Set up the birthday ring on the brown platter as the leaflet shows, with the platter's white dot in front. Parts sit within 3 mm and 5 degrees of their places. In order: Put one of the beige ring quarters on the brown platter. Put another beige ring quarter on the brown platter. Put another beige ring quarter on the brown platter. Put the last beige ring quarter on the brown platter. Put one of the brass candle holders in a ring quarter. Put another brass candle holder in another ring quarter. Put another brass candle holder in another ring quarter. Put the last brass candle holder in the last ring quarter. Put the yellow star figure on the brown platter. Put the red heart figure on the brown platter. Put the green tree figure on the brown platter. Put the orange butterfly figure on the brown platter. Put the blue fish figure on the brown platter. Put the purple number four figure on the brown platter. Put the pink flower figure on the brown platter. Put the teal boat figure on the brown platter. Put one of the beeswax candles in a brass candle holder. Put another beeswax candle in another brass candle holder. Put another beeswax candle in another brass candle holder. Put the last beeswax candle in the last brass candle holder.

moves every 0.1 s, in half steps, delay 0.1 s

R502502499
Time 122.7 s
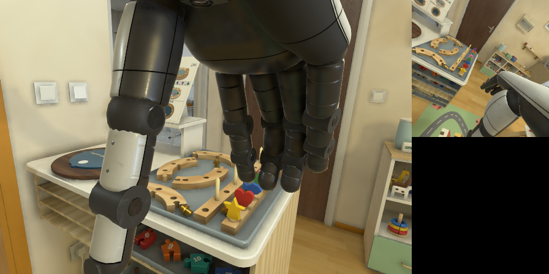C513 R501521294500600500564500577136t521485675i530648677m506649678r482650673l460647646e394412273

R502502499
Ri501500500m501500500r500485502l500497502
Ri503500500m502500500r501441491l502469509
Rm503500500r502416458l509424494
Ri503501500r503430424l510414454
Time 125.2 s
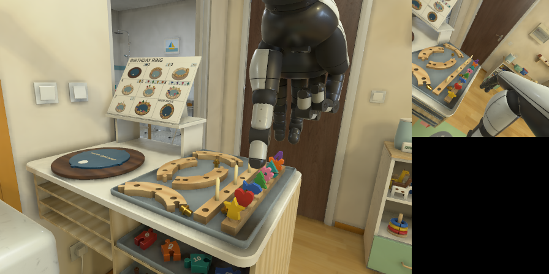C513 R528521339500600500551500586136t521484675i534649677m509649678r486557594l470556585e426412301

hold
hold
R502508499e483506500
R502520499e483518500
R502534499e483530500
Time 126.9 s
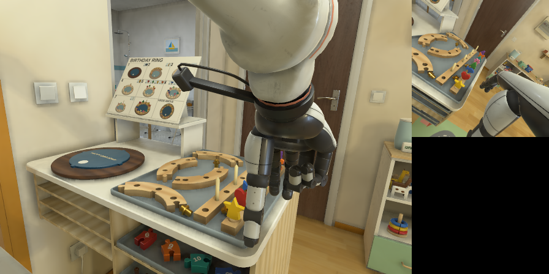C513 R528551339500600500551500586136t521484675i534649677m509649678r486557594l470556585e427441301

R502534499e480540500
R502522499e477530499
hold
hold
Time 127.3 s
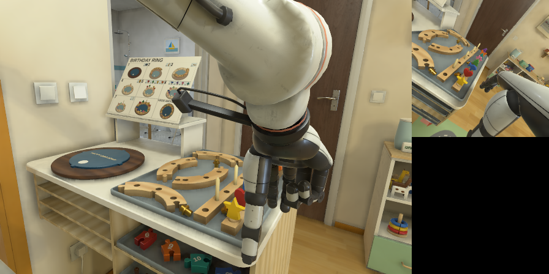C513 R528556339500600500551500586136t521484675i534649677m509649678r486557594l470556585e426447301

hold
hold
hold
R501488519500502500500t500504501i500493501m500496500
R500474542500506500500t500510501i500487501m500490500
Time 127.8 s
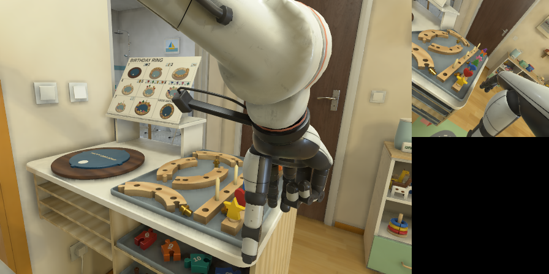C513 R528556340500600500551500586136t521484675i534648677m509649678r486557594l470556585e425447301

R499474570500512500500t500511501i500486501m500488500
R497486591501514502500t500513500i500489500m500488500
R497492606503514500500t500512500i500489500m500488500
R498498607503516500500t500512500i500489500m500488500
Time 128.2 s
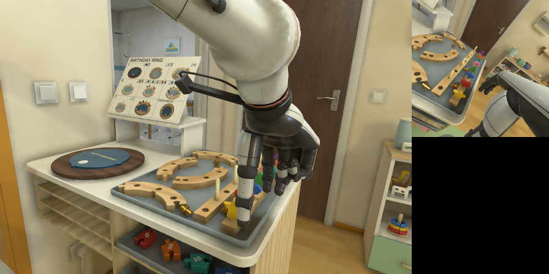C513 R528551357498600499559502581112t522499677i534631678m509635678r486557594l470556585e424447302

R497500606503516500500t500513500i500489500m500488500
R497500606504514499500t500512500i500489500m500488500
R496498604504514499500t500511500i500489500m500488500
R496498604504516499500t500510500i500488500m500488500
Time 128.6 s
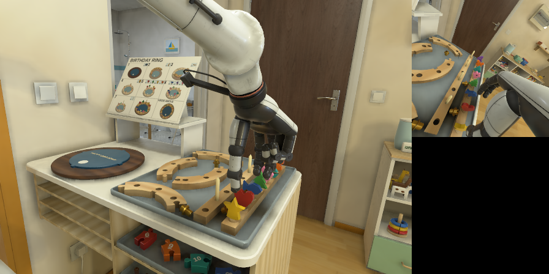C513 R527550377497600500567502575085t522513677i534619678m509621678r486557594l470556585e427447305

R498500603504516499500t500510500i500495500m500488500
R499500604504514499500t500509500i500494500m500495500
R497500606504514499500t500502500m500496500
R498500603504516499500t500502500
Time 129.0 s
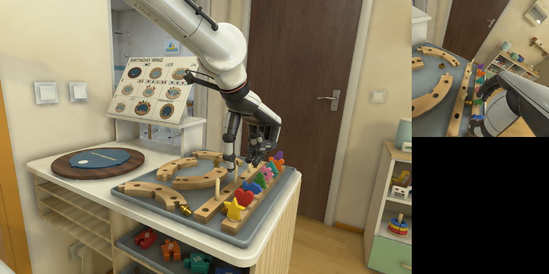C513 R526550401497600501575502566061t522525677i534608678m509607678r486557594l470556585e434449313

R498500603503516498500t500501500i500498500m500497500l500500499
R498500603503514498500t500509499i499495499m500495499r500501497l500500497
R499504602504514499500t500501500i500499500m500499500r500501500l500500499
R500508596503514500500i500501500m500502500r500500501l500500501
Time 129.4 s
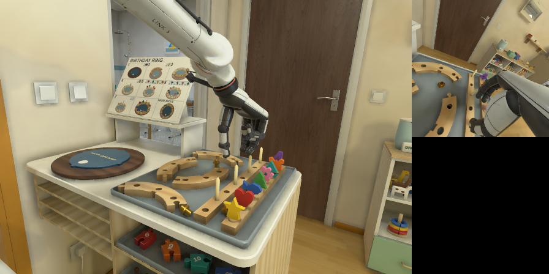C513 R525549424497600502582501557054t522528676i534604678m509604678r486557593l470556584e440452325

R503510596502514499500
R506514594503512498500
R508522593504510499500i500501500l501500500
R510528586503510500500
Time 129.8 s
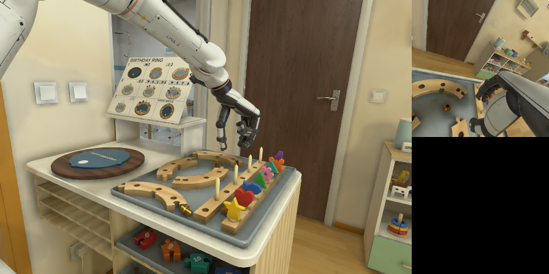C513 R526551446497600503588501548056t521528677i534605678m509606678r486557594l469556585e446460340

R513536579502508499500
R518544569503506498500
R517544547503504498500
R512534523
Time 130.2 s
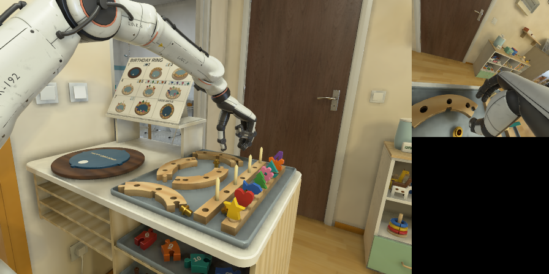C513 R529560466497600504591501542056t521528677i534605678m509606678r486557594l470556585e453476357

R507518507
hold
R502502496
hold
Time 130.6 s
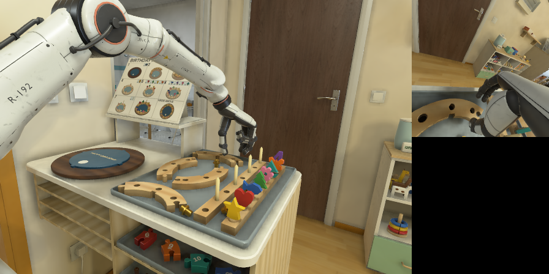C513 R530563468498600504591500541056t521528677i534605678m509606678r486557594l470556585e454477358

hold
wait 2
R502502496
hold
hold
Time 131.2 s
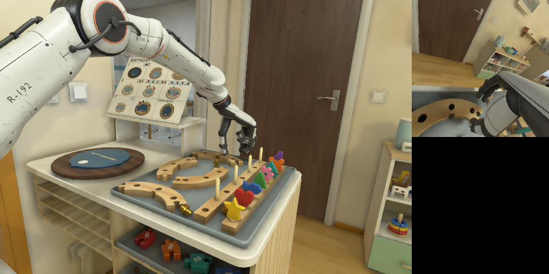C513 R530564468498600505591500541056t521528677i534605678m509606678r486557594l470556585e454477358

R500500497
hold
R499510496
R498530494500498500500
R499542496
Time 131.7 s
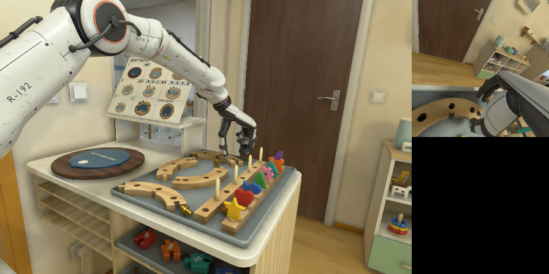C513 R530566468498600504591500542056t521528677i534605678m509606678r486557594l470556585e454477358

R502540496501498502500
R502528496
hold
hold
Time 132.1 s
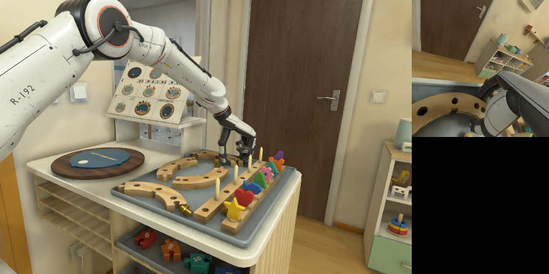C513 R530573467497600505590501543056t521528677i534605678m509606678r486557594l470556585e455478359

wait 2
Rt500506500i500494500m500495500
Rt500511500i500488500m500489500
Rt500505500i500498500m500498500
Rt501515497i499494498m500495498r500501497l500500497
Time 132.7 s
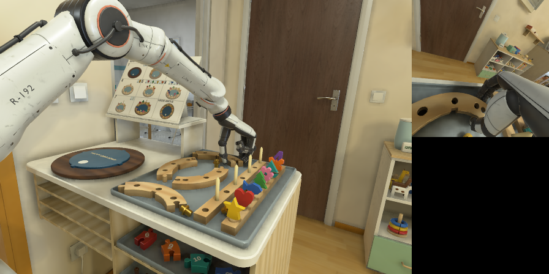C513 R530572467497600505590500543047t522533677i534600678m509601678r486557594l470556585e455478359

Rt502531491i498487496m500489495r500500496l501500496
Rt504539486i498480494m499482493r500500496
R500496497t504537488r500500496l501501496
R500488497t504539487i498478494m499479493r500500496
